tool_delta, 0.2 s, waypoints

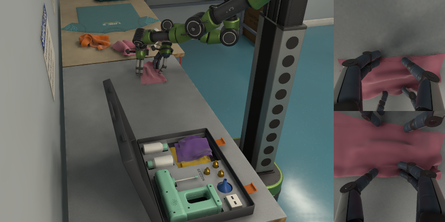R -49 864 1724, -35 94 -7, -37 -7 93, 45, tips 0 -33 145, 12 27 147, -12 30 147. L -152 866 1699, -9 100 -2, 4 2 100, 46, tips 0 36 146, 12 -27 146, -12 -29 146. Base. Camera 884, 0 56 83, 100 0 0

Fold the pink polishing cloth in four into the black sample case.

R499501505499500500483t500504500i500495500m500494500 L499498504501500500482t500496500i500505500m500504500 B500500500
